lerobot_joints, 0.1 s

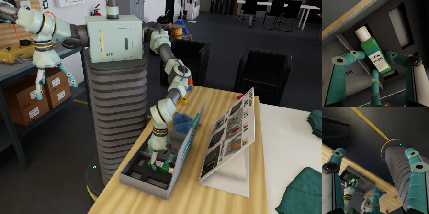R joints -36 125 45 119 -93 96 51, 395 -311 332, 0 0 -100, -86 50 0, 142, tips 0 -82 147, 71 41 147, -71 41 147. L joints 70 7 -79 51 -140 95 -28, 623 56 34, 6 -4 -100, 73 -67 7, 54, tips 0 36 147, 30 -18 146, -29 -17 147. Torso joints 461. Base. Camera 1294 -207 737, -80 31 -51, 34 94 4
{"right_j1.pos": -36.2, "right_j2.pos": 125.1, "right_j3.pos": 45.3, "right_j4.pos": 118.9, "right_j5.pos": -93.0, "right_j6.pos": 95.6, "right_j7.pos": 51.4, "right_grip.pos": 100, "right_thumb_x.pos": 0.0, "right_thumb_y.pos": -81.8, "right_thumb_z.pos": 146.7, "right_index_x.pos": 70.7, "right_index_y.pos": 40.8, "right_index_z.pos": 146.7, "right_middle_x.pos": -70.7, "right_middle_y.pos": 40.8, "right_middle_z.pos": 146.7, "left_j1.pos": 69.7, "left_j2.pos": 7.4, "left_j3.pos": -79.3, "left_j4.pos": 51.5, "left_j5.pos": -140.2, "left_j6.pos": 95.1, "left_j7.pos": -27.7, "left_grip.pos": 38, "left_thumb_x.pos": 0.0, "left_thumb_y.pos": 35.7, "left_thumb_z.pos": 146.6, "left_index_x.pos": 30.0, "left_index_y.pos": -18.0, "left_index_z.pos": 146.2, "left_middle_x.pos": -29.5, "left_middle_y.pos": -17.2, "left_middle_z.pos": 146.5, "t1.pos": 461.1, "forward.pos": 0.0, "left.pos": 0.0, "turn_left.pos": 0.0}

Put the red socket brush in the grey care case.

{"right_j1.pos": -36.2, "right_j2.pos": 125.1, "right_j3.pos": 45.3, "right_j4.pos": 119.0, "right_j5.pos": -93.0, "right_j6.pos": 95.6, "right_j7.pos": 51.4, "right_grip.pos": 100, "right_thumb_x.pos": 0.0, "right_thumb_y.pos": -81.8, "right_thumb_z.pos": 146.7, "right_index_x.pos": 70.7, "right_index_y.pos": 40.8, "right_index_z.pos": 146.8, "right_middle_x.pos": -70.7, "right_middle_y.pos": 40.8, "right_middle_z.pos": 146.8, "left_j1.pos": 70.6, "left_j2.pos": 8.2, "left_j3.pos": -79.6, "left_j4.pos": 53.5, "left_j5.pos": -140.1, "left_j6.pos": 96.5, "left_j7.pos": -27.2, "left_grip.pos": 38, "left_thumb_x.pos": 0.0, "left_thumb_y.pos": 35.8, "left_thumb_z.pos": 146.4, "left_index_x.pos": 30.7, "left_index_y.pos": -18.2, "left_index_z.pos": 146.3, "left_middle_x.pos": -29.7, "left_middle_y.pos": -17.4, "left_middle_z.pos": 146.5, "t1.pos": 461.1, "forward.pos": 0.1, "left.pos": -0.3, "turn_left.pos": 0.0}
